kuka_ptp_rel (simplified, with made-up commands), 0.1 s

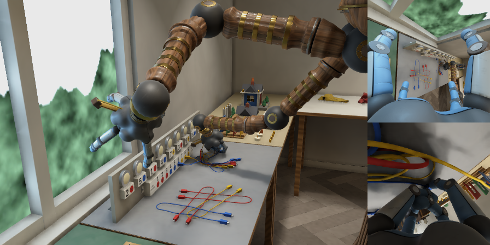R joints -1 34 20 52 -51 -89 97, 709 -512 17, -21 -61 -77, -24 -73 64, 0, tips 0 18 151, 14 0 177, 0 -24 110, -14 0 178. L joints -5 103 111 104 -61 -114 57, 704 454 439, 61 -61 -51, 56 -13 82, 195, tips 0 110 179, 110 0 179, 0 -110 179, -110 0 179. Torso joints 423. Base. Camera 186 1275 747, 37 -88 -29, -93 -38 -3

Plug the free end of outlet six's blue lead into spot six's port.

R: PTP_REL {A1 -0.10, A2 -0.09, A3 0.00, A4 0.45, A5 0.03, A6 -0.27, A7 -0.21}
